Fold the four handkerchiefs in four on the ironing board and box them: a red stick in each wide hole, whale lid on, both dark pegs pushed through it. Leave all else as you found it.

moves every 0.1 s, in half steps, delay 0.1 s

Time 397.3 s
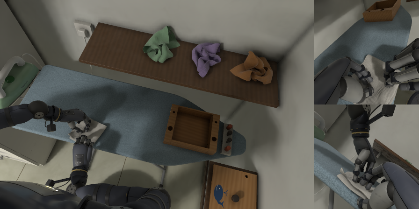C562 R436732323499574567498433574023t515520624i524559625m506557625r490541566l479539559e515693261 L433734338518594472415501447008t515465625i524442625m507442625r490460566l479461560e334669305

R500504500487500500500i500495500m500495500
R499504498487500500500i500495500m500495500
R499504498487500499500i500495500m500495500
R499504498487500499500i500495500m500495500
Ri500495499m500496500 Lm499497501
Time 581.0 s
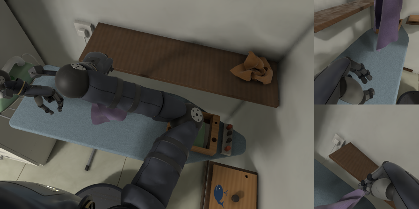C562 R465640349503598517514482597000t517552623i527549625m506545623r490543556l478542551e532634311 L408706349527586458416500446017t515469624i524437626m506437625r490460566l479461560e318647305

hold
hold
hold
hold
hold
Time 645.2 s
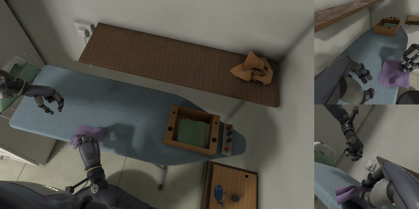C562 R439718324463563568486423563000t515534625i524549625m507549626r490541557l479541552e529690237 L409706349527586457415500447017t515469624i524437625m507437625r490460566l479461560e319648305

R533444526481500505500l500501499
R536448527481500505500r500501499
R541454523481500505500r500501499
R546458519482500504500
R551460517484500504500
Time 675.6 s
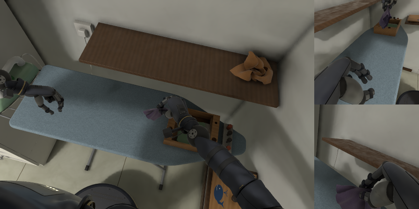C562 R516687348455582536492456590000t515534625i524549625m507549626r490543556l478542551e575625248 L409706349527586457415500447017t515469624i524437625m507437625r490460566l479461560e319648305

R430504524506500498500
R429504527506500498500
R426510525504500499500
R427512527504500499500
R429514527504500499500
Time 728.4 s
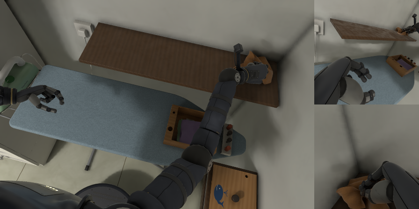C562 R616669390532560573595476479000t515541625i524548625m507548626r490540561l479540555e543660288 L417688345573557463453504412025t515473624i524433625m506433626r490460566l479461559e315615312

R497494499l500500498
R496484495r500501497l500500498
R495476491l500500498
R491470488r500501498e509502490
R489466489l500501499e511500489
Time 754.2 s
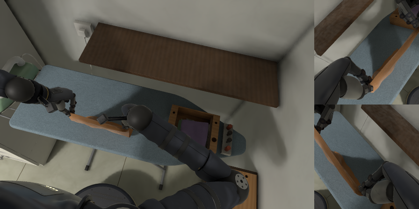C562 R485687323487597479484519597000t513543624i523545624m506550627r490543556l478542551e563651267 L431687336500597476442480421000t515460625i524451625m507453625r490457556l478458551e344601336

R492528460493500498500 L491528459493500503500
R492528460491500499500 L490528461493500505500
R492530462492498501500 L492530462493502505500
R493532464494498500500 L492532462493502505500e504540505
R493532464493498498500 L491532465493502505500e499544503
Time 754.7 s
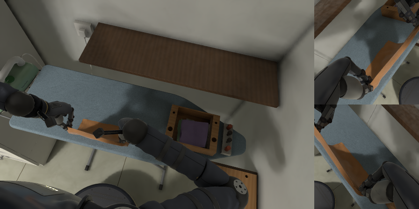C562 R482695313488595472483526595000t513543624i523545624m506550627r490543556l478542551e563654262 L429695325496595470442474423000t515459625i524451625m508453625r490457556l478458551e345609338

R491532465491498499500 L492534467495502504500e504536505
R491534465491498499500 L491534465495500504500e511530507
R491534465491498499500 L491534465493500505500e514524508
R492530462493500498500 L492530462493502505500e510526505
R492528462493500498500 L492526462493502505500e512526504
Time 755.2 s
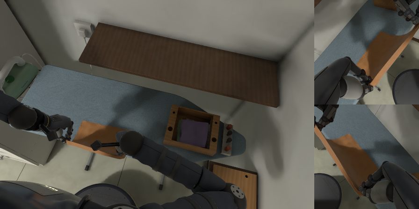C562 R480704303489593464482533592000t513543624i523545624m506550627r490543556l478542551e562657259 L426704315492593465442467425000t515459625i524451625m508453625r490457556l478458551e347617339

R493522464493498498500 L491522465495502504500e510524503
R493518469 L491518469495500504500e505520502
R495512476496500500500 L493512477e500518500
R497510482496500500500 L496510482498500501500e497520497
R499504492 Le494514496
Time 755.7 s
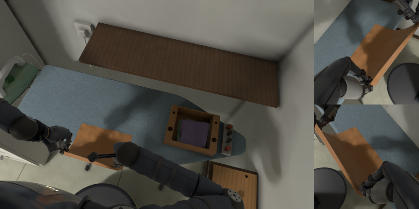C562 R478709294490591460482538591000t513543624i523545624m506550627r490543556l478542551e561660256 L425709306489591461443462427000t515459625i524450625m508453625r490457556l478458551e349623339

L499500498
hold
hold
hold
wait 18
R503496507 L501496508498502501500
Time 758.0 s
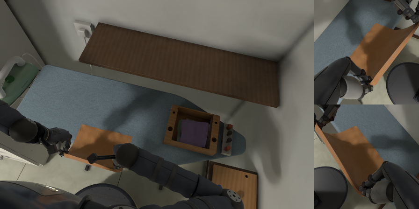C562 R478709293490591459482538590000t513543624i523545624m506550627r490543556l478542551e561660256 L424710306489591461443462427000t515459625i524451625m507453625r490457556l478458551e348624339

R504490518497500499500 L504490516496502501500
R508488527495500498500 L505486526497500503500
R508488533 L508486533497500503500
R510488537496498500500 L510488537494500502500
R510492539493498498500 L508492540494502502500
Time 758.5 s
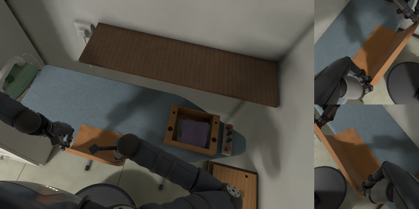C562 R480706301491590456482542589000t513543624i523545624m506550627r490543556l478542551e560659261 L426707313486590458444458429000t515459625i524450626m507453625r490457556l478458551e349618340

R511496541493498498500 L508496540493502505500
R510500543491500499500e493492533 L508502540494502507500e521478509
R510506543490500497500 L511506541491502505500e522484509
R510512543489498498500 L512510543491502505500e522488509
R510514543489498498500 L509512541491502505500
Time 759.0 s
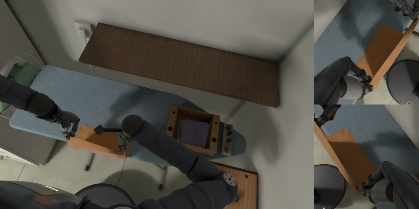C562 R482707312493585448481550585000t513544624i523545624m506550627r490543556l478542551e557658270 L429707324481586452445450433000t516459625i524450626m507453625r490457556l478458551e354614342

R509514541489498498500 L508514540489502506500
R508518538491498499500 L508516538491500505500
R509522535491498499500 L508522533494500507500
R508528533491498499500 L507526531494502507500
R507532531490498497500 L507530531491502505500
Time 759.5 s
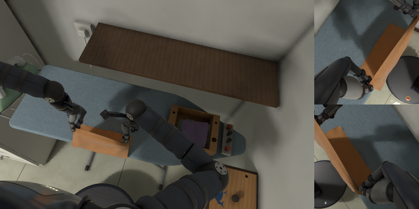C562 R485712322495580440480558579000t513544624i523545624m506550627r490543556l478542551e552659278 L431713333476580446447442438000t516459625i524450626m507453625r490457556l478458551e361616344

R507534530492498496500 L507534530491502505500
R506534528493498498500 L506534528493502505500
R508536527493500498500 L505534526495500504500
R507536525493500498500 L504534522495500504500
R506538521494498500500 L503536520495502504500
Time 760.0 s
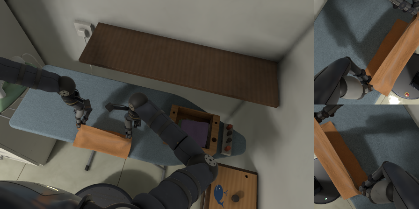C562 R486722330496575434481565574000t513544624i523545624m506550627r490543556l478542551e546662283 L433722340471575440449435443000t516459625i524450626m507453625r490457556l478458551e367624345

R504538518496498500500 L504538516495502504500e526526501
R502536512495500498500 L502536510495500504500e523524500
R502532506495500498500 L500532504497500503500t502475489e519522499
R503524501 L499524503496502501500
R500516500497498499500 L498516501
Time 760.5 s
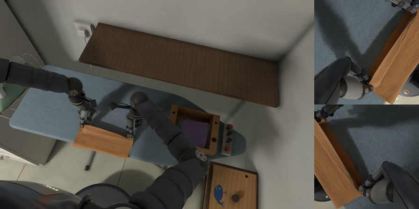C562 R487730333497571430480568570000t513544624i523545624m506551627r490543556l478542551e541665286 L433731343468571437451431447000t516459625i524450626m507453625r490457556l478458551e373631345

R500510500 L500508500
hold
hold
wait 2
R502496499t504519492i498494497m499487492 L497496499t502478491i496511496m498508495r500500501l500500501
R502494499t503507497i500504501m500497496r500498504l501499503 L498494501t501490496i499500500m499500498r500502503
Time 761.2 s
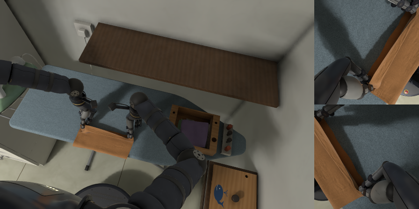C562 R487731333498571429480569570000t513544624i523545624m506551627r490543556l478542551e540665286 L433732343468571437451431447000t516459625i524450626m508453625r490457556l478458551e373632345

R502494499t503492500i501513502m501508498r500496506l501498507 L498494501t500505499i500492500m499488501r501503506l500501504
R500494500t502486501i502519503m502512498r500498505l500499505 L500494500t499510500i499493499m499485501r500502509l501502505
Rt501482502i502516502m502511499l500499503 Lt498512500i499489498m499484501
Rt502487502i501510501r500500502l500500502 Li500492499m499491500
Rt500496501i500504500m501502501r500500502 L500498500t500503500i501495500m499498500l500500502
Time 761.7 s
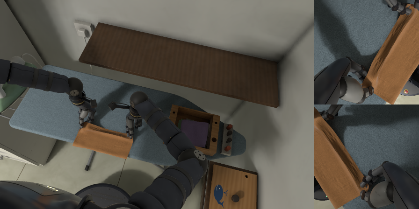C562 R487730333498571429480569570014t515532624i524560626m506562625r490540562l479540557e541665286 L433730343468571437451431447015t515468624i523440625m507437625r490460565l478460556e373631345

Rr500500502l500500502 Lm500501500
Rt500502500m499499500r500500502 Lt500499500l500500502
Rr500500502
Rr500500502
R502498506 L501500504
R502498512 L502500512l501501501
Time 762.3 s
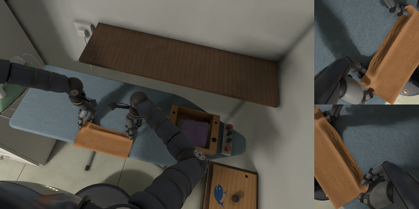C562 R487730333498571429480569570017t515531625i524562626m506563625r490540566l478540559e540664287 L433730343468571437451431447017t515469624i524437625m506437625r490460566l478460559e373631345

R502496516 L504498518
R503496520 L505498519
R505494524 L506496521
R505492524 L507492523
R506490521 L507488523
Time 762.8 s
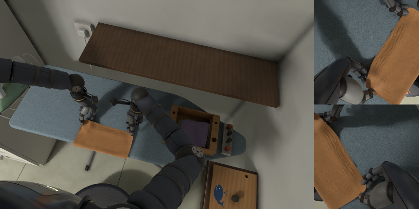C562 R488729338498571429480569570017t515531625i524562626m506563625r490540566l478540559e538663290 L434729348468571437451431447017t515469624i524437625m506437625r490460566l479461560e375632345

R505488519 L504488522
R504484518 L504484518
R504482516 L503482514
R502478512 L502478512
R502476510 L502476510
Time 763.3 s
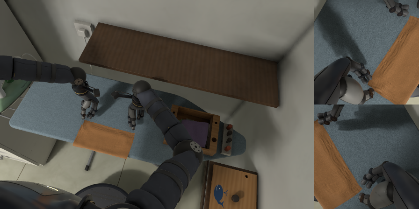C562 R490725343498571429480569570017t515531625i524562626m506563625r490540566l478540559e537661293 L436725353468571437451431447017t515469624i524437625m506437625r490460566l479461560e376630345

R501478508 L501476508e501482504
R502480506 L502480506
R501482502 L501484504
R501486502 L500488500
hold
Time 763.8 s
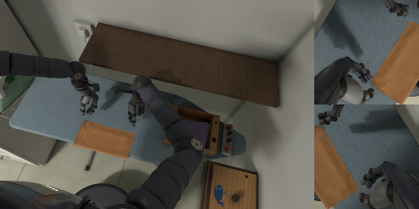C562 R490719345498571429480569570017t515531625i524562626m506563625r490540566l478540559e538659294 L436720355468571437451431447017t515469624i524437625m506437625r490460566l479461560e375627346

hold
hold
R495500487507500502500t500504499i500498499m500499499 L498498490506500498500t500498499m500501499
R488498473513500501500t501511497i499495498m500496498r500500498l501500499 L498498477511500494500t501491498i499503499m500504498r500500499l500500499
R482498462518498502500t500505499i500498500m500498500r500500499l500499500e534502466 L497496465516500492500t500498500i499500500m500501500r501500500l500499500
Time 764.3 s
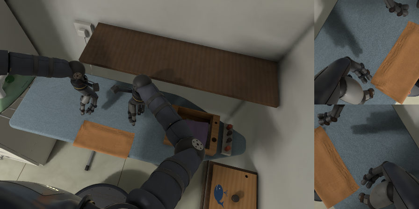C562 R489719343498573432480566572014t515533624i524561625m506562625r490540566l478540559e540660291 L436719354469573439450433445016t515468624i524437625m506438625r490460566l479461560e373625346

R479498456522496501500t501510497i499496499m500496499r500500498l500500499 L497496456519500489500t501492498i499503499m500504499r500500498l500500499
R478500453526496501500t501514495i499493498m500493498r500500497l500500497 L498498454523500487500t501487495i499507498m499507497r500500497l500500497
R476500453529498502500t499494502i500501501m500501501r500500501l500500501 L498500454524502485500t500502500i501499500m500499500r500500501l500500501
R477500455529498502500 L498500456524502485500t500498500i500501500m500501500r500499500l501500500e462506491
R478502459527496503500r500500502l500500502 L499502458522500485500t499511504i501497502m501496503r500500502l500500502e462520489
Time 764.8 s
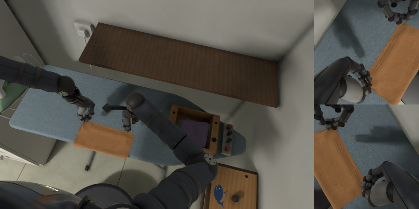C562 R483719332499587451477548585001t515541622i523557625m506558624r490540564l478539558e549662279 L436719343478587456442452434002t516459621i523441624m506442623r490460565l479461558e363621345

R480508463527496503500t500495501r500500501 L499506462522502485500t500500501i500500501m500501500
R481514466527496503500 L497512465522504485500t499506502m500498501l500500501
R482526470525496504500i500501500 L499526468523504487500
R483536472525496504500 L500536470522504485500
R485540478522496502500 L502540476519504487500t500502500
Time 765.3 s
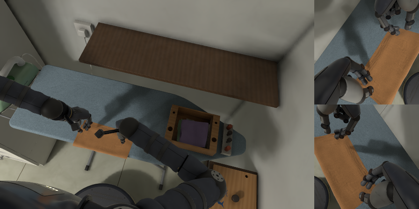C562 R478724324498597474473524593012t515533624i523560626m506561625r490540566l478539559e553666267 L436724334490596476435475428011t515466624i523440625m506440625r490460566l479461560e355632341

R487538483518496504500 L501538480515502490500
R491530488514498503500 L500532487512502493500
R497522493509500501500 L501522491509502495500
R499512496504500500500 L500512496505500496500
Le502502499
